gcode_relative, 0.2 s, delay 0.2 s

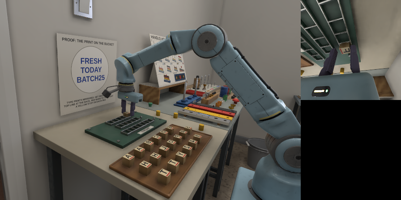R 645 79 40, 0 0 -100, 100 -2 0, 35. Camera 170 663 291, 50 -83 -25, -84 -53 8

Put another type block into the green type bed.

G91 G1 X-21.7 Y0.6 Z11.8
